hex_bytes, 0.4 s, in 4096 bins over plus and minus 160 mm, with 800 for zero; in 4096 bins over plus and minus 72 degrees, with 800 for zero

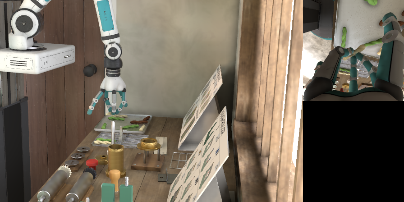R -149 520 1948, 0 100 0, 71 0 -71, 11, tips 0 -13 147, 98 -31 141, 8 11 147, -8 11 146, -98 -32 140. Base. Camera 1423, 1 24 97, 100 -2 0

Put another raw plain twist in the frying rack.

6DA8F37FD8038074E3FF5800800800800800800800800800800800800800800800800800800
